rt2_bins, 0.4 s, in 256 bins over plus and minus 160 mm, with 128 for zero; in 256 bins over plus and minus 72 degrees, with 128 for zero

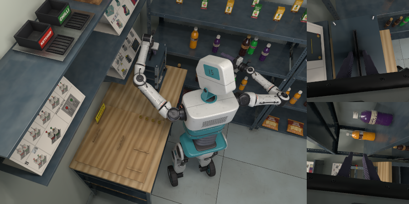R 523 -327 266, 86 50 -8, -8 -2 -100, 32. L 643 222 334, 36 -22 -91, -52 -85 0, 30. Base. Camera -700 553 1727, 53 -13 -83, -25 -97 -1

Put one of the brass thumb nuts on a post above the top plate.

0 128 128 128 128 128 128 192 94 128 155 137 134 125 167 128 128 128
